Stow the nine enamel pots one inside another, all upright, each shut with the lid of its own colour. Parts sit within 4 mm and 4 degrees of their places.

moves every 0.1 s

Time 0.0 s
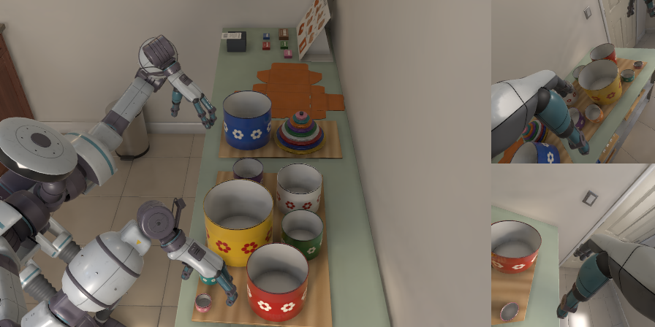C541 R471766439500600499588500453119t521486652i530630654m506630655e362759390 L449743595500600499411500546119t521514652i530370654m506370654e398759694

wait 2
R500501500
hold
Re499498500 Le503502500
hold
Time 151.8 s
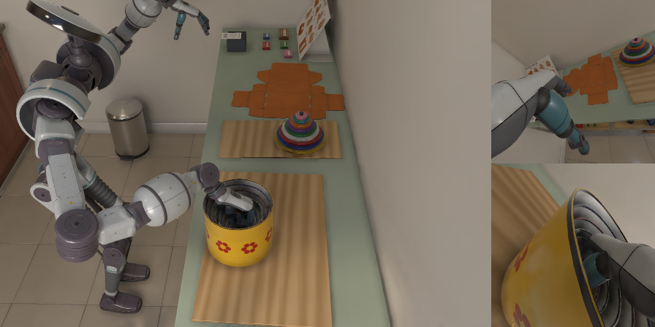C541 R490820534500596472600500500000t520550652i526566655m509554585e380752470 L434748766500600500406500467119t521514652i530370654m506370654e337773798

R500499499
R499497503t501508498i501492498
R499492506t503521492i504479492
R499482506501500499500t505532486i506468485m500501498
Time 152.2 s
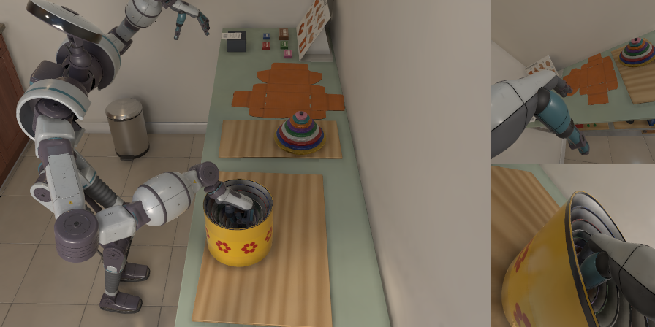C541 R490820534500596472600500500000t520551652i527565655m509554585e380752470 L434748766500600500406500467119t521514652i530370654m506370654e337773798

R499472503503500500500t505532485i501469483m500500496
R499464500508500500500t506522489i497481489e490484494
R499461499513500500500t510519491i503479488m500500496e485481492
R499462498515500500500t511520491i504480489
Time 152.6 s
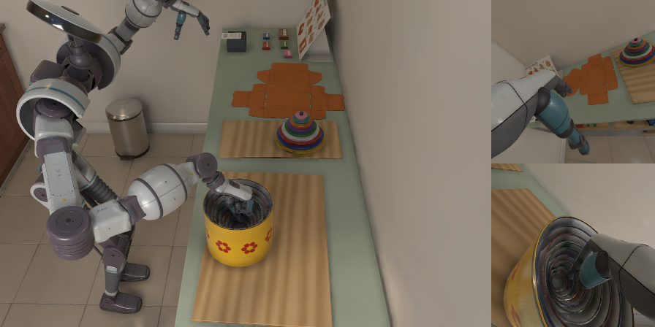C541 R490808536501598479600499500000t513563647i527554651m508555583e377746468 L434748766500600500406500467119t521514652i530370654m506370654e337773798

R499466498515500500500t510514495i504485493m500500497
R500472499512500500500t509508498i503492497m500500497
R500481499508500500500t508502500i503498500m500500497
R500491499504500500500t506495502i500505502m500500497
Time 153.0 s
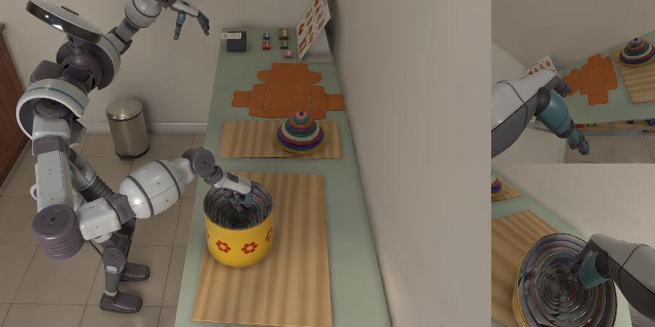C541 R489794536501600498600499500000t516563648i533553652m508557580e371743466 L434748766500600500406500467119t521514652i530370654m506370654e337773798

R500497499502500500500t503488504i495513504m500499499
R500500500t503490503i497510503m500498505
Rt504492503i499508503m500498508
Rt504494502m500499509
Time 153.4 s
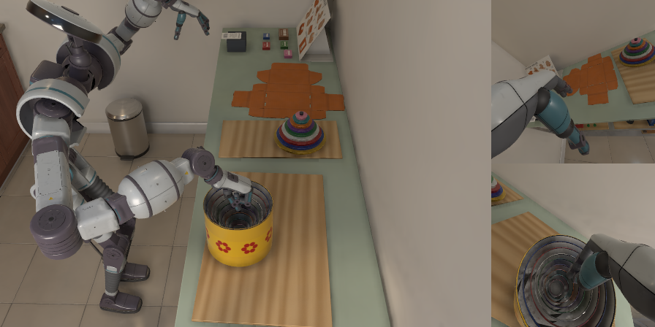C541 R489794536501600500600499500000t514558649i529557653m508554583e371742465 L434748766500600500406500467119t521514652i530370654m506370654e337773798

Ri501507502
Rt504495501i502506502
Rm500500499
R500498500t503494502i502507503
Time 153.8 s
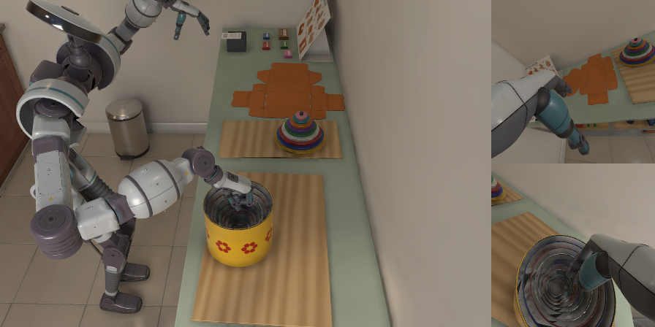C541 R489794536501600500600499500000t514558648i530558653m508554589e371742465 L434748766500600500406500467119t521514652i530370654m506370654e337773798

R500488500t502489502i500510503m500500499
R500477501t501480503i498518504m500500503
R502473504t501475502i496523502m500500505
R504475508t502480501i497523501m500500505
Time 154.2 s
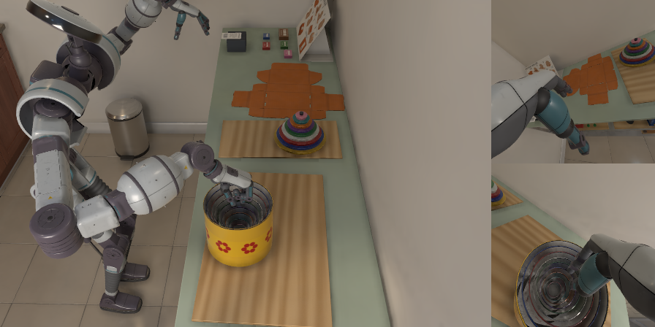C541 R489786537501600500600499500007t516537652i529576658m508554590e372741465 L434748766500600500406500467119t521514652i530370654m506370654e337773798

R509481517500498500500t502489500i497517499
R513487527500497501500t502497500i497510498e527498509
R518492539500496501500t502500501i497501498
R522493546500496500500i498497498
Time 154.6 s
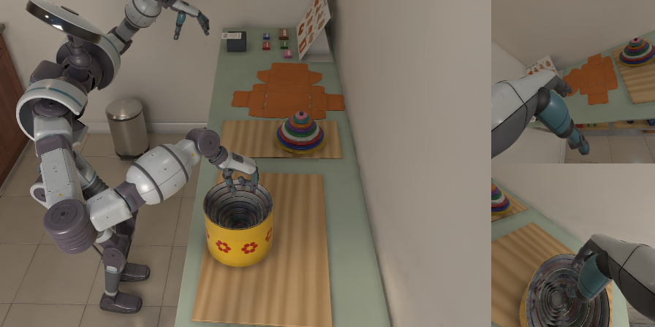C541 R493780545500600500600500503026t518527652i525592657m508554593e382741469 L434748766500600500406500467119t521514652i530370654m506370654e337773798

R524497552500496500500t502501501
R525499553500496500500i499499499e549505527
R525501554500495499500e547504529
R526502553500495499500e545504531
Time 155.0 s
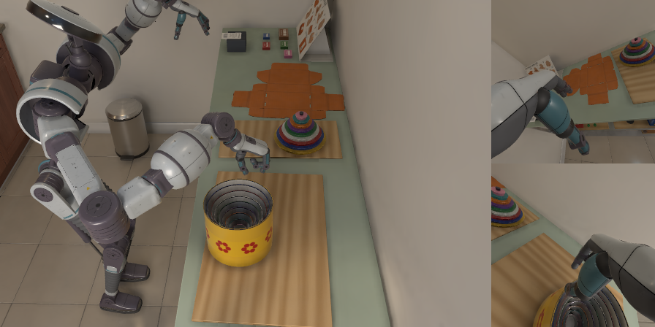C541 R503779566500600500600500509023t520528653i524588655m508554593e402743480 L434748766500600500406500467119t521514652i530370654m506370654e337773798

R525504554500495500500t501500500i499500500e544505533
R525504554500496500500e543505535
R525503554500496499500e540504536
R525503553500495499500e538504538
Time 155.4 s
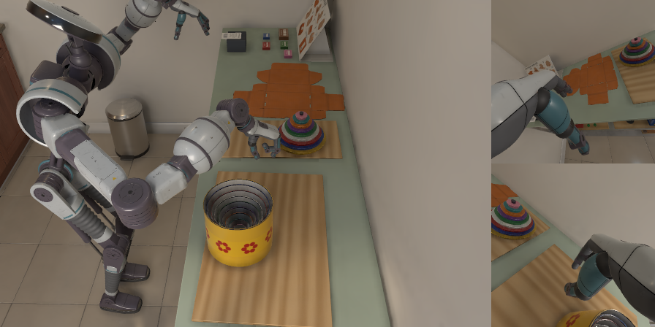C541 R513780588499600500599501515023t521528653i523588655m508554593e420745495 L434748766500600500406500467119t521514652i530370654m506370654e337773798

R525503553500495499500e536503540
R525504553500496499500e534503541
R525503553500496499500e532502543
R525503553500495499500e530502544
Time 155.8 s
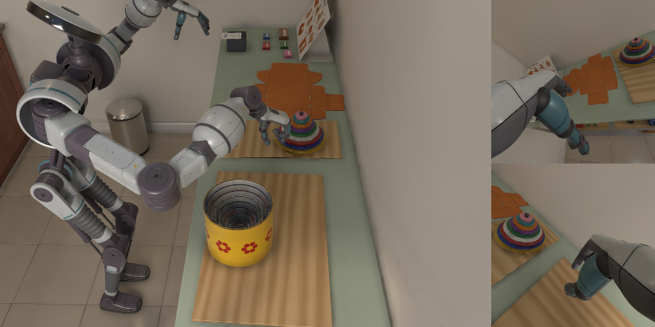C541 R525782613499600500597501522023t521528653i523588655m508554593e434746513 L434748766500600500406500467119t521514652i530370654m506370654e337773798

R525504554501495499500e527501545
R525504554501495499500
R525503553500495499500
R525504553500496499500
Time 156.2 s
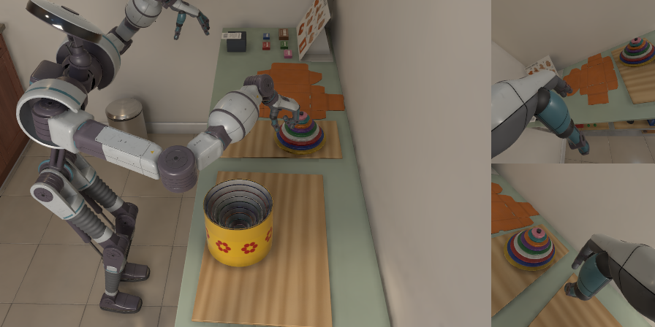C541 R535783635499600500596501530023t521528653i523588655m508554593e445746533 L434748766500600500406500467119t521514652i530370654m506370654e337773798

R525504553501496499500e519499551
R525504553501495499500e517497552
R525505552500495498500e514497554
R524506551500496498500e512499555
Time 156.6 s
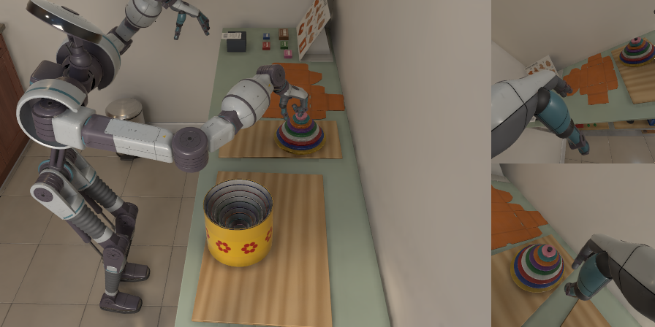C541 R545785657499600500593501536023t521528653i523588655m508554593e453745556 L434748766500600500406500467119t521514652i530370654m506370654e337773798

R523506547501496498500e508499552
R520509541501497499500
R518508535500497499500
R515511531500497499500
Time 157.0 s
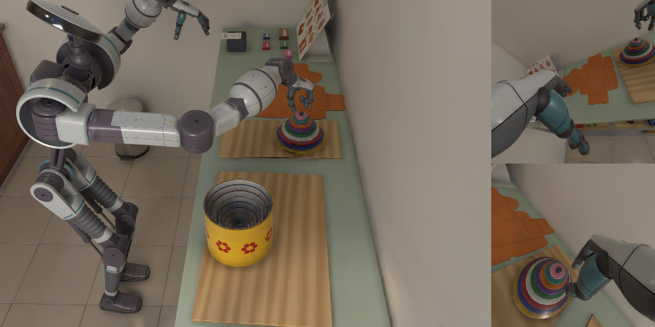C541 R552787674499600500592501540023t521528653i523588655m508554593e455744578 L434748766500600500406500467119t521514652i530370654m506370654e337773798

R513512525e500496531
R510512519501499498500e501491522
R508513512500499498500e500490514
R505513507e500493510
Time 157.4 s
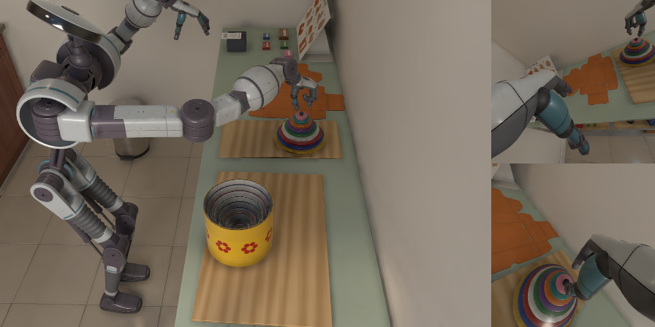C541 R557793684500600500590500543023t521528653i523588655m508554593e455742589 L434748766500600500406500467119t521514652i530370654m506370654e337773798

R503509503e500497504
Re500499500
hold
hold
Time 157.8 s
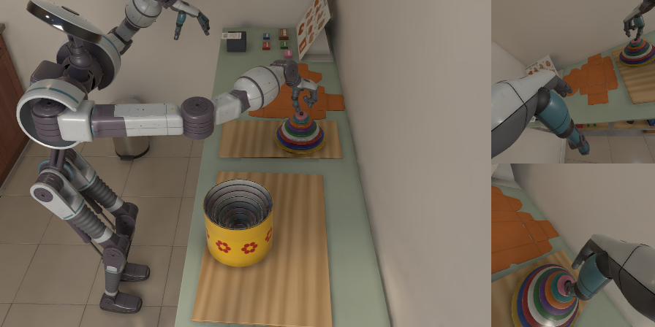C541 R558795685500600500590500543023t521528653i523588655m508554593e455741590 L434748766500600500406500467119t521514652i530370654m506370654e337773798

hold
hold
R497504497
R495508494500500501500
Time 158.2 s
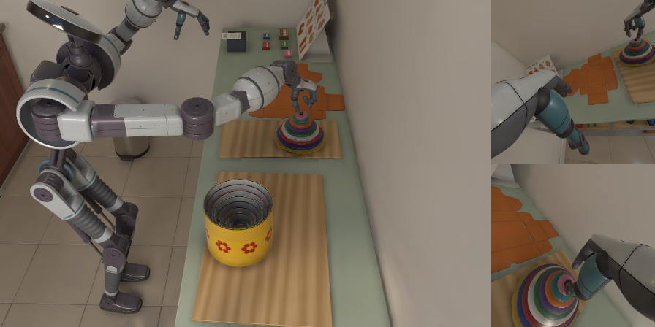C541 R557796684500600500590500543023t521528653i523588655m508554593e455741589 L434748766500600500406500467119t521514652i530370654m506370654e337773798

R495511492
R497510494
R498509497
R499508500
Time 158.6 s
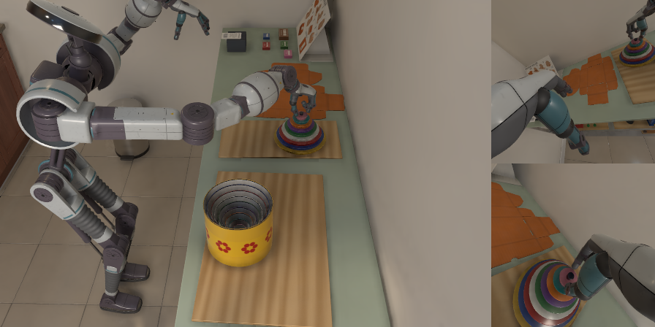C541 R556800682500600500590500543023t521528653i523588655m508554593e455744586 L434748766500600500406500467119t521514652i530370654m506370654e337773798

hold
R500502500
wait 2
Rt500501500i500499499
Rt500504500
Ri500499500
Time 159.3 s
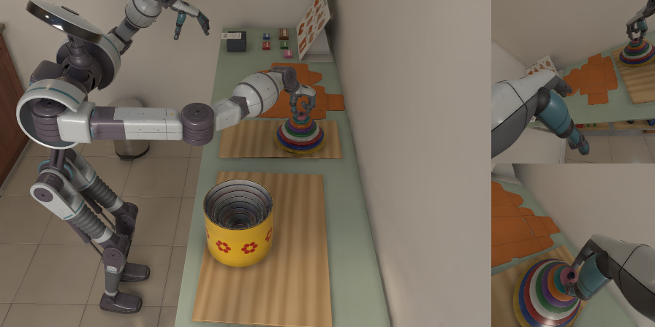C541 R556801682500600500590500543021t521529653i523588654m508554593e455744586 L434748766500600500406500467119t521514652i530370654m506370654e337773798

R501501500t500504500i499501500
Rt500504500
Rt500504500
Rt500505500
Rt500505500
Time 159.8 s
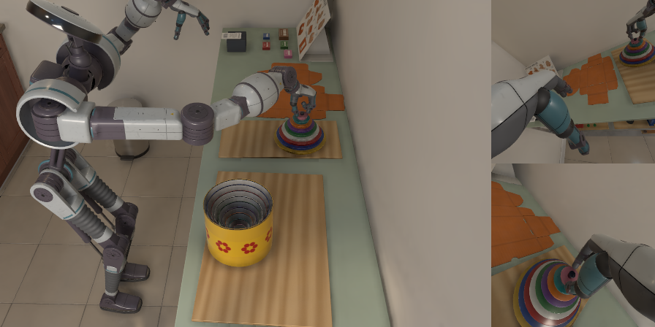C541 R556801682500600500590500543020t521532653i522590655m508554593e455744586 L434748766500600500406500467119t521514652i530370654m506370654e337773798

R500502500t500505500i500501500
Rt500505500
Rt500506500
hold
Rt501506499
Rt501507499i500499500
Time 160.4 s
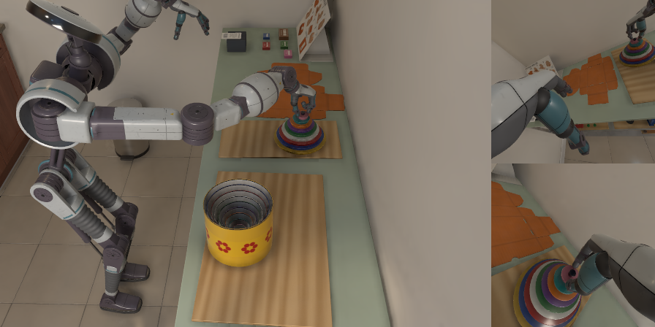C541 R556801682500600500590500543016t521537654i522592655m508554593e455744586 L433748766500600500406500467119t521514652i530370654m506370654e337773798

hold
Ri500499500
Rt500506500i500499500
hold
Rt500506500
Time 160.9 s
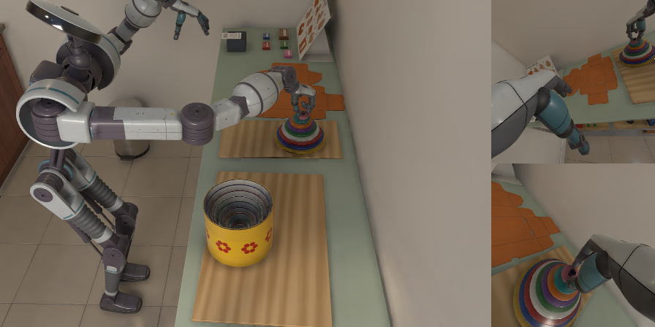C541 R556800682500600500590500543012t521541654i522593655m508554593e455744586 L433748766500600500406500467119t521514652i530370654m506370654e337773798

Rt500507499
Rt500508499
Rt501507499
Rt501502499i500498500
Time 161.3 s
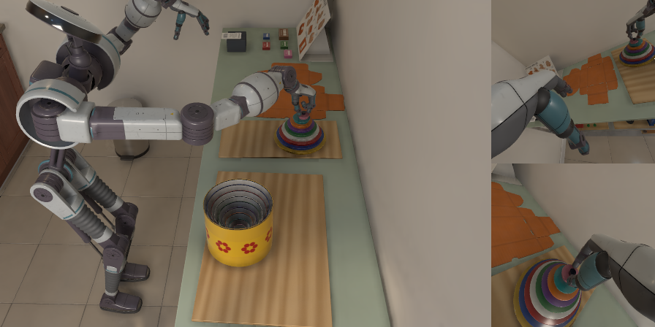C541 R556800682500600500590500543007t521546654i522593655m508554593e455744586 L433748766500600500406500467119t521514652i530370654m506370654e337773798

Rt501507497i501492499m500500498
Rt502512496i502486498m500499496
Rt502517494i502482497
Rm500500496
Rm500500496
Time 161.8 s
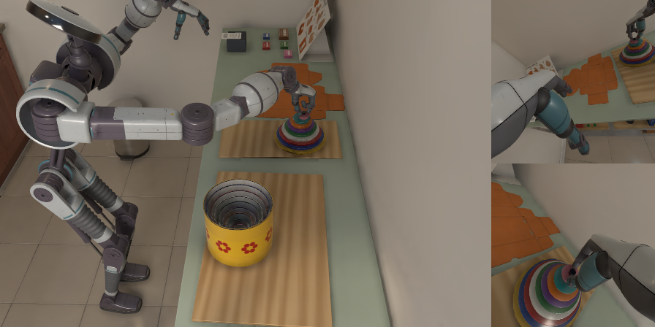C541 R556800682500600500590500543006t521546653i522592655m508554589e455744586 L433748766500600500406500467119t521514652i530370654m506370654e337773798

R501503500m500500496
R501499500m500500496
R500494500
R500487500t502515495i502486497m500500496
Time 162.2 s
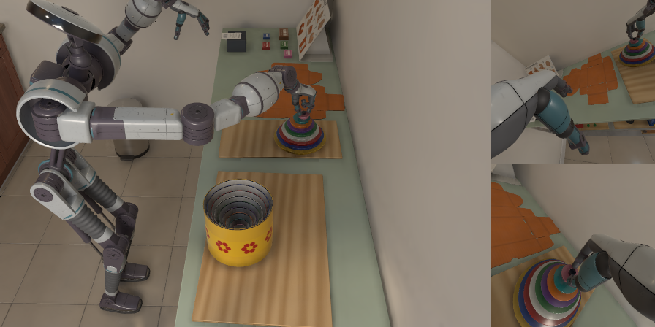C541 R556800682500600500590500543006t521546653i522592655m509554584e455744586 L434748766500600500406500467119t521514652i530370654m506370654e337773798

R500481500t501509497i501491498m500500496
R500480500t501508498i501492499e501487500
R500484500m500501498e501489500
R500491500m500502498e500494500
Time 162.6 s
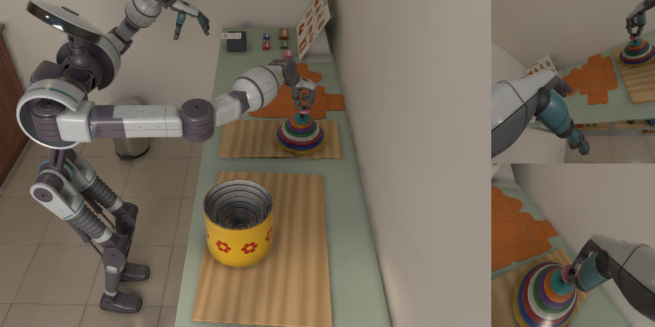C541 R556792682500600500590500543007t521546654i522592655m509554580e455739586 L434748766500600500406500467119t521514652i530370654m506370654e337773798

hold
hold
hold
hold
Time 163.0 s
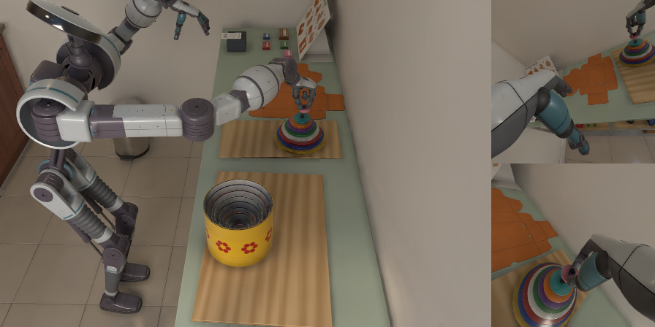C541 R556792682500600500590500543007t521546654i522592655m509556578e455739586 L434748766500600500406500467119t521514652i530370654m506370654e337773798

hold
R498493497
R496487493
R493483484500501500500
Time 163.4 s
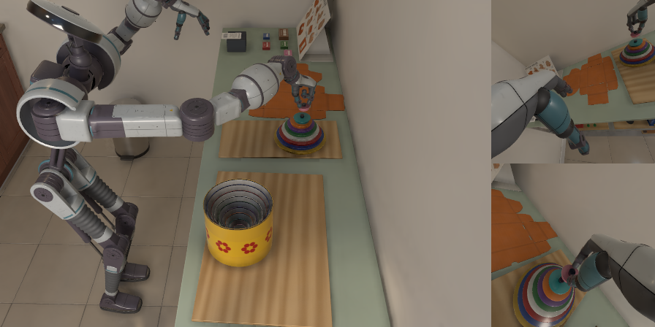C541 R555788681500600500590500543007t521546654i522592655m509556578e455738584 L434748766500600500406500467119t521514652i530370654m506370654e337773798

R488485474501502501500
R484486464501503501500t501509497e498492453
R480487456501504501500t501510496i501490498e496491446
R478489452501504501500t502512496i502488498e492493443
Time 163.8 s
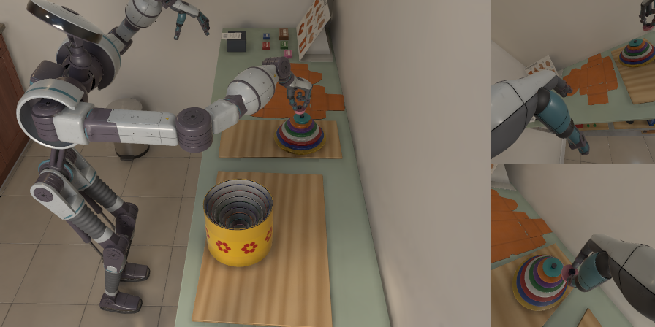C541 R548782665500600501592499538007t521546653i522592655m509556578e455735566 L434748766500600500406500467119t521514652i530370654m506370654e337773798

R476491451500504501500t502513495i502486497e489497443
R476493450500504501500t502515495i502485497e487498445
R476496450500504502500t502517494i502483496e485499447
R477495450501504502500i502483497e482498449
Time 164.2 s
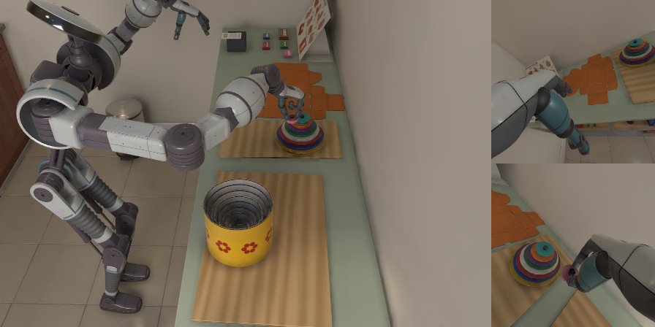C541 R539780645500600502594499533008t521546653i522592655m509556578e450734542 L434748766500600500406500467119t521514652i530370654m506370654e337774798

R476496450501504501500e480498451
R476496449500505501500e478498452
R476497449500505502500e477499454
R476497450500504502500e475499456
